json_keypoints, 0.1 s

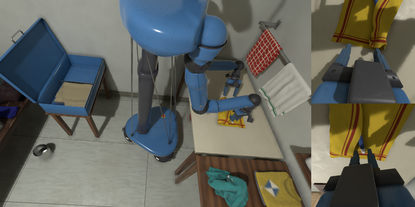R 520 -161 322, 0 0 -100, 97 24 0, 27. L 531 50 333, 0 -53 -85, -100 0 0, 70. Base. Camera -110 -730 1215, 6 58 -81, 99 4 10
{"right": {"points": [519.5, -161.1, 441.5, 496.9, -167.0, 321.5, 542.3, -155.6, 321.5]}, "left": {"points": [530.3, 113.7, 434.4, 485.5, 50.4, 332.4, 575.6, 50.2, 332.7]}, "base": [0.0, 0.0, 0.000]}

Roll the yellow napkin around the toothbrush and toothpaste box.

{"right": {"points": [519.5, -161.1, 426.4, 496.9, -167.0, 306.4, 542.3, -155.7, 306.4]}, "left": {"points": [530.1, 113.3, 434.8, 485.3, 50.3, 332.6, 575.4, 50.1, 332.9]}, "base": [0.0, 0.1, 0.000]}
